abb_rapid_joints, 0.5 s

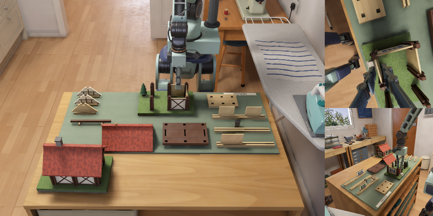R joints 25 15 16 135 -6 30 -94, 356 -52 106, 1 1 -100, 100 1 1, 20. Torso joints 436. Base. Camera 1638 -92 1069, -75 -2 -66, -2 100 0
MoveAbsJ [24.5,14.8,16.0,135.4,-6.4,30.2,-94.2], vmax, fine, tool0;
g_MoveTo 20.0;
Set_torso [435.6];
Set_base [0.0,0.0,0.0];

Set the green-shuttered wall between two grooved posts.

MoveAbsJ [16.5,12.1,20.6,129.3,-5.5,39.1,-82.7], vmax, fine, tool0;
Set_base [0.0,-0.2,0.0];
